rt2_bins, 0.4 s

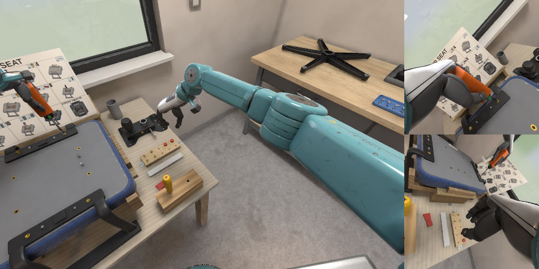R 587 35 286, 0 0 -100, 27 96 0, 26, tips 15 26 124, 24 67 126, 6 67 125. L 659 468 373, 3 0 -100, -93 -36 -3, 33, tips 27 -21 124, 22 -72 125, 5 -67 124. Base. Camera 119 -12 743, 66 -9 -74, -14 -99 0

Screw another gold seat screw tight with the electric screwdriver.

0 128 128 128 128 128 128 188 128 128 128 128 128 128 128 128 128 127 128 134 128 128 143 206 127 128 128 128 128 128 128 128 128 128 128 128
